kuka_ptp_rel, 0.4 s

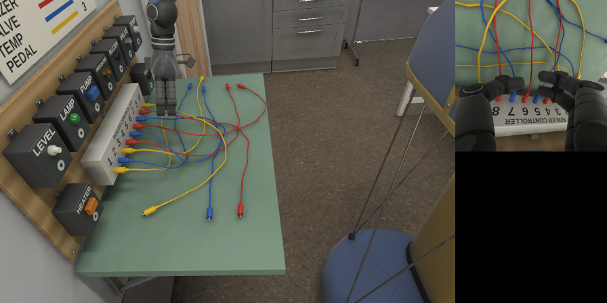R joints 100 44 -113 106 -56 2 46, 792 -179 931, 15 25 -96, -29 94 20, 22, tips 0 -23 159, 15 21 160, -15 22 160. Torso joints 730. Base. Camera 534 523 1410, 10 -73 -67, -99 -4 -9

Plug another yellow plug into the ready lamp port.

PTP_REL {A1 -0.01, A2 -10.17, A3 0.57, A4 -1.22, A5 -3.19, A6 -0.97, A7 3.07}
SET_torso({t1 1.6})
